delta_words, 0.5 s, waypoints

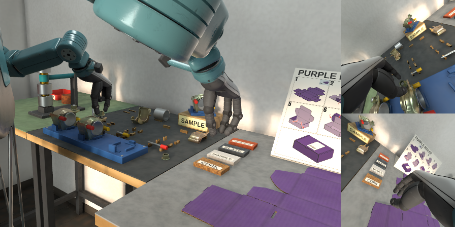R 117 189 605, 0 100 0, 82 0 58, 17, tips 15 31 124, 21 62 126, 4 63 125. L -209 231 891, 1 100 0, -37 0 -93, 15, tips 15 -26 124, 15 -68 126, 6 -44 74. Base. Camera 335, 1 25 97, 100 -6 0

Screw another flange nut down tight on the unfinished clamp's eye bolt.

R right 0 open 1t500500500i500500500m500501500 L left 1 down 5 near 3 ccw 22 tipleft 1 close 1t500500500i500501499m500500500 B500500500
